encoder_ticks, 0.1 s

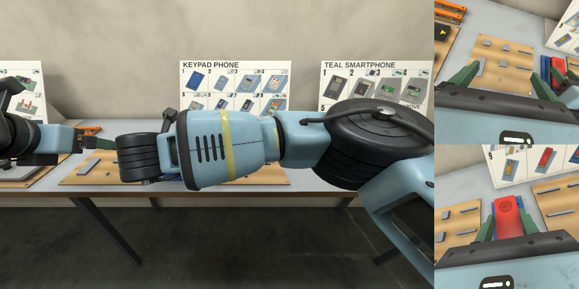R joints 141 -6 -98 87 -133 87 98, 613 118 46, 82 -1 -57, -1 -100 0, 52. L joints 151 72 -91 132 -114 76 63, 548 312 110, 75 0 -67, 1 -100 0, 110. Torso joints 208. Base. Head 0 35. Camera 263 0 315, 82 0 -58, 0 -100 0
3651,1977,936,3037,540,3037,3163,52,3762,2872,1009,3546,749,2914,2762,110,208,0,0,2048,2048,2449

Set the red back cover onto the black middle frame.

3648,1976,934,3038,538,3036,3165,49,3762,2872,1009,3546,749,2914,2762,110,208,0,0,2048,2047,2450
